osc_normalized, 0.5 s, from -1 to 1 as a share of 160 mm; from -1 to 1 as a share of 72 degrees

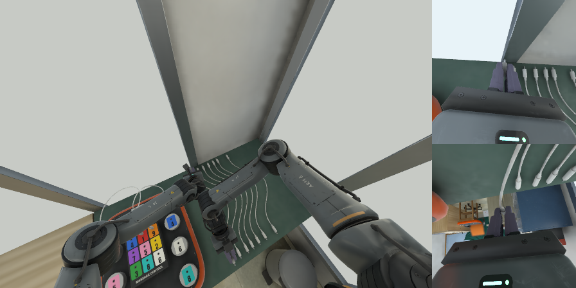R 158 -72 905, -71 0 -70, 1 -100 0, 10. L 598 -72 905, 76 -10 -65, -13 -99 1, 10. Base. Camera 224 -33 1671, 51 -27 -82, -46 -89 0

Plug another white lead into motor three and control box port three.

[0.239, 0.156, 0.717, 0.173, -0.025, -0.011, 1.00, -0.037, 0.362, 0.716, -0.178, 0.050, 0.076, 1.00, 0.000, 0.000, 0.000]
